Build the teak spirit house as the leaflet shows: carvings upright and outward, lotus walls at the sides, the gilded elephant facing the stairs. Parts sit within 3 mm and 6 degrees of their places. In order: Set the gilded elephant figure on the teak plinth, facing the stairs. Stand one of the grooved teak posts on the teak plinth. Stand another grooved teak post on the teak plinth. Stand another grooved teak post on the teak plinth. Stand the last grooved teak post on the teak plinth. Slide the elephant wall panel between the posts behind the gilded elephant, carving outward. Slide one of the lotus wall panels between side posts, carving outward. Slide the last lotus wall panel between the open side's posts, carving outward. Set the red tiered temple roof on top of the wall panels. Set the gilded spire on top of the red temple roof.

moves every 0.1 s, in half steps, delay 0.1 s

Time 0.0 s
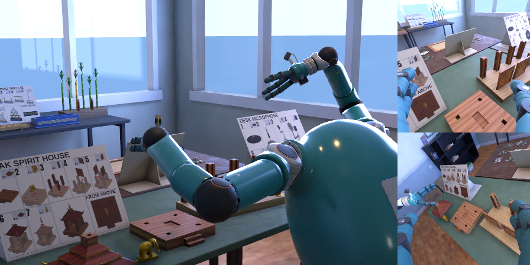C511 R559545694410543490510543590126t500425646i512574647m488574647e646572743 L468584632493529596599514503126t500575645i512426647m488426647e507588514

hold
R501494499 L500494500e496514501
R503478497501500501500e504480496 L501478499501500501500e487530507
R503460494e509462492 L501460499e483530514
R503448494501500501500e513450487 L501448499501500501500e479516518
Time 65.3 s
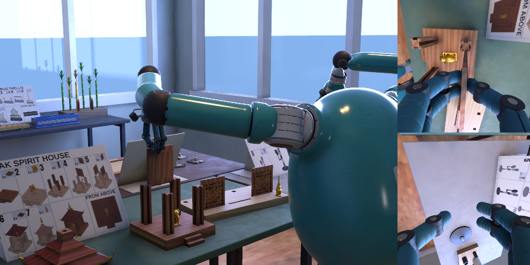C511 R626579751491592537439465571035t500474646i512526646m488525646e702534706 L463591660505600501437502577001t500510645i512492646m488492647e474548587

L500520500
L500542500
L500556497
L500560497
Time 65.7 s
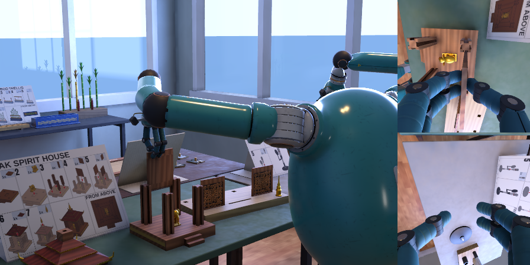C511 R626579751491592537439465571035t500474646i512526646m488525646e702534706 L463597660505600501437502577001t500510645i512492646m488492647e473551586

L500562500
L501562501
L500560500
L500556497
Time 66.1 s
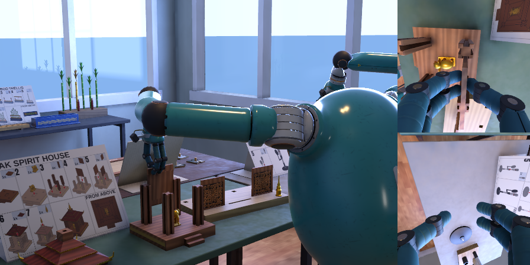C511 R626579751491592537439465571035t500474646i512526646m488525646e702534706 L463609660505600501436502577001t500510645i512492646m488492647e473556586

L500544497
L500532500
L500524500
L500518500
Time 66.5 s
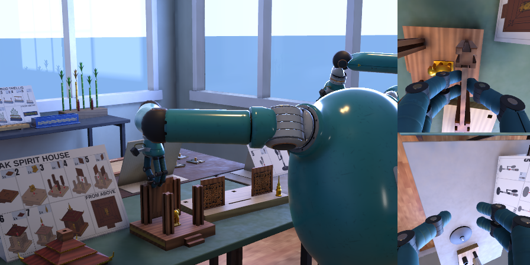C511 R626579751491592537439465571035t500474646i512526646m488525646e702534706 L463619659505600501436503577001t500510645i512492646m488492647e473560585

L500510500
hold
hold
hold
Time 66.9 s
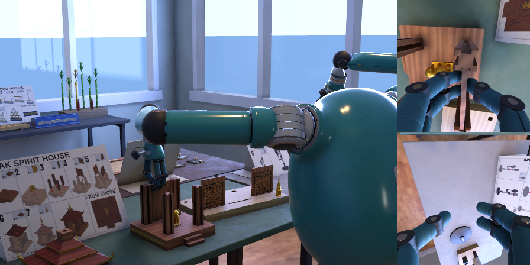C511 R626579751491592537439465571035t500474646i512526646m488525646e702534706 L463621659505600501436502577001t500510645i512492646m488492646e473561585

L501504499t500493497i500506498m500507497
L501502499t500501500i500501500m500501500
Lt500502500i500499500m500498500
L500502500t500502500i500497500m500497500
Lt500503500i500496500m500496500
Lt500505500i500494500m500493500
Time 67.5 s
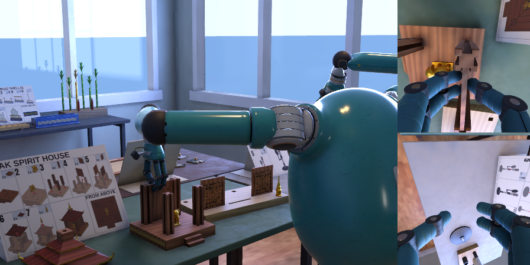C511 R626579751491592537439465571035t500474646i512526646m488525646e702534706 L463621659505600501436502577006t500513645i512490646m488490647e473561585

Lt500505500
Lt500503500i500496500
L500498500
L500482500
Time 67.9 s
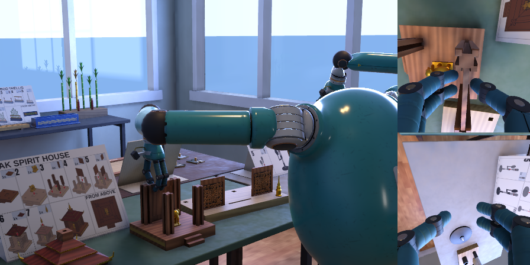C511 R626579751491592537439465571035t500474646i512526646m488525646e702534706 L463621659505600501436502577017t500518645i512484646m488484647e473561585

L500460500t500502500i500497500m500498500
L503446503501500501500m500498500
L510440507503500503500t500502500
L528450517511502509500
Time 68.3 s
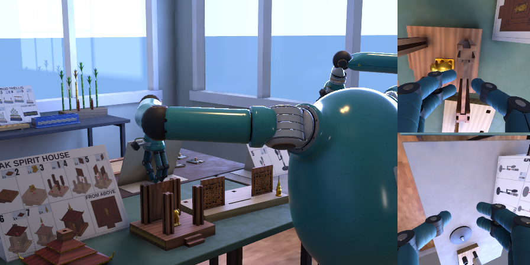C511 R626579751491592537439465571035t500474646i512526646m488525646e702534706 L464612660504600502436501577021t500519645i512482646m488482647e473558585

L547464530520502517500
L559480537525502523500
L564492541525504523500e500492497
L572500547521504518500e501498521
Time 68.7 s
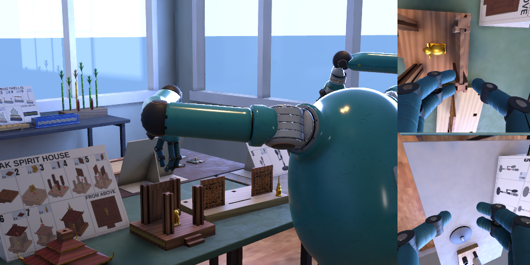C511 R626579751491592537439465571035t500474646i512526646m488525646e702534706 L474605667490598517439481577022t500520645i512481646m488481647e473554583

L580500555514504514500e503506548
L582500557501506504500e510508578
L580500558487506493500e517506599
L572502555477504486500
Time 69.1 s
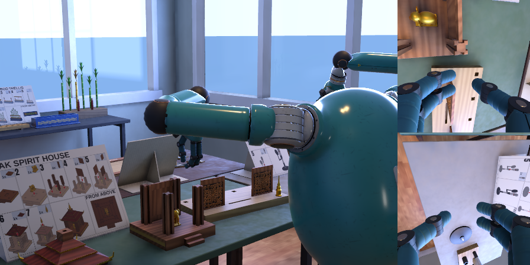C511 R626579751491592537439465571035t500474646i512526646m488525646e702534706 L491605679484596523443472578022t500520645i512481646m488481647e474555593

L565510548472504483500
L551522540476502484500
L541540533480502486500
L527546521487502490500
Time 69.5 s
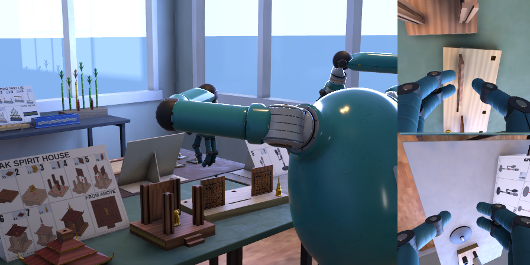C511 R626579751491592537439465571035t500474646i512526646m488525646e702534706 L504609688496600504443494582022t500520645i512481646m488481647e480557614

L511544509
L504528501499500499500
hold
hold
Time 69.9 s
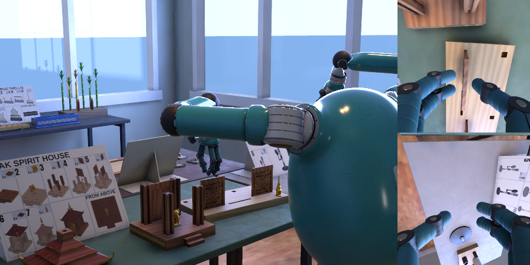C511 R626579751491592537439465571035t500474646i512526646m488525646e702534706 L507616690500600500444500583022t500520645i512481646m488481647e483562620

hold
L496518501
L494536503500502500500
L497542503
L499538501t500496500i500503500m500504500
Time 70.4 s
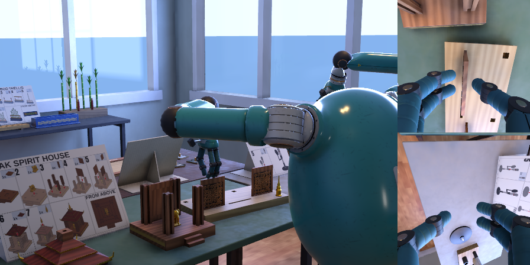C511 R626579751491592537439465571035t500474646i512526646m488525646e702534706 L507621691500600500444500583022t500520645i512481646m488481647e483565620

L500524500i500504500m500505500
L500510500t500496500i500504500m500505500
L500504500t500496500i500504500m500505500
L500506500t500496500i500504500m500505500
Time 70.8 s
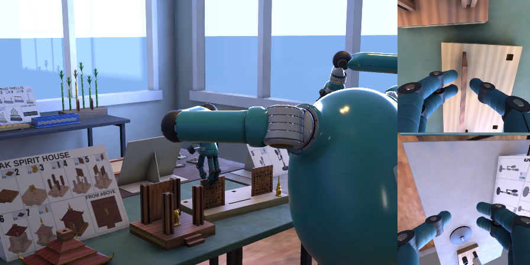C511 R626579751491592537439465571035t500474646i512526646m488525646e702534706 L507626691500600500444500583015t500516645i512484646m488485647e483566620

Lt500496500i500504500m500505500
Lt500496500i500504500m500505500
Lt500496500i500504500m500506500
Lt500501500i500504500m500501499
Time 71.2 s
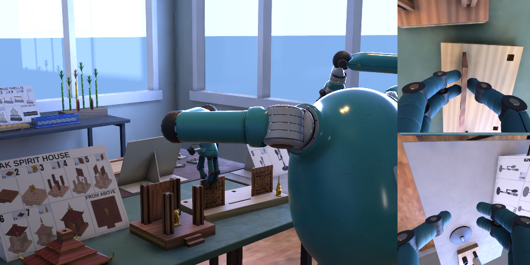C511 R626579751491592537439465571035t500474646i512526646m488525646e702534706 L507627691500600500444500583006t500512645i512489646m488490647e483567620

L500496500i500505500m500500499
L500480500t500498499i500501500m500503499
L500462500t500491497i500503498m500507498
L500454500t500485494i500507496m500511496
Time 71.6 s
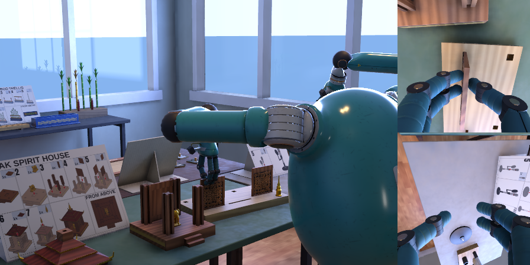C511 R626579751491592537439465571035t500474646i512526646m488525646e702534706 L507625691500600500444500583005t500513646i512492647m488491647e483566620

L500458500t500482492i500511495m500514494
L500474500t500484492i500511495
hold
Lt500485493
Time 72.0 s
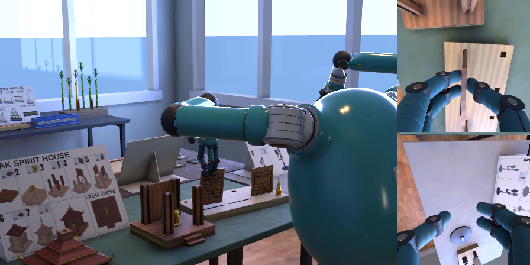C511 R626579751491592537439465571035t500474646i512526646m488525646e702534706 L507616691500600500444500583001t500510645i512491646m488492647e483562620

hold
L500496500
L500476500
L500450500
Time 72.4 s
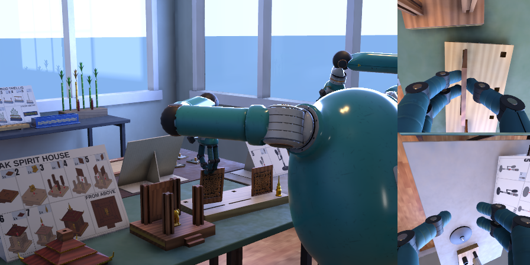C511 R626579751491592537439465571035t500474646i512526646m488525646e702534706 L507616691500600500444500583001t500510645i512491646m488492647e483561620

L500422500
L500404500
L494398497500504500500
L486400489500512500500e504436490
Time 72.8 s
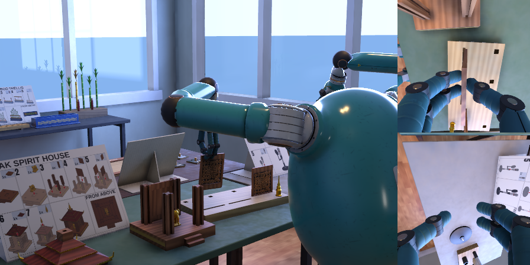C511 R626579751491592537439465571035t500474646i512526646m488525646e702534706 L507600691500600500445500583001t500510645i512491646m488492647e483554621

L470416473499526499500m500515493e494436469
L455436457500540497500e486448452
L448464447499550496500e480468441
L445478445499554496500
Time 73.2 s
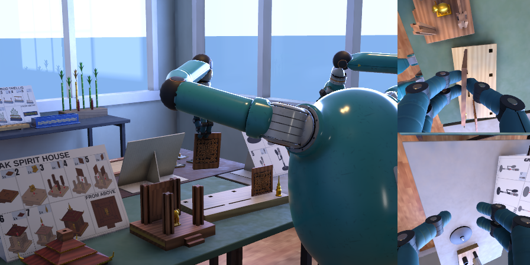C511 R626579751491592537439465571035t500474646i512526646m488525646e702534706 L501582685501600500462500592001t500510645i512491646m488492647e482541615

L444494446497554497500
L445500447497552497500
L444498446497554497500
L444496446497554497500e489494446
